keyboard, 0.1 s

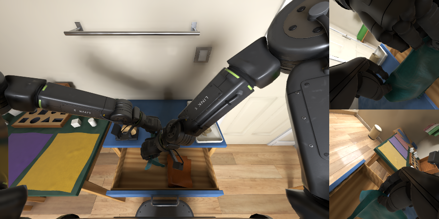R -53 450 167, -1 100 5, -100 -1 0, 0, tips 11 33 103, 18 46 104, 5 46 104, -8 36 47, -19 36 43. L -49 453 285, 1 97 23, -100 1 1, 0, tips 15 -36 103, 21 -49 105, 3 -45 105, -8 -36 47, -19 -35 43. Base. Head 0 46. Camera 1384, 0 72 69, 100 0 0

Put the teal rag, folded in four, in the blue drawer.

R> a5 f3 s7 i1 x1 L> a5 f4 s7 i1
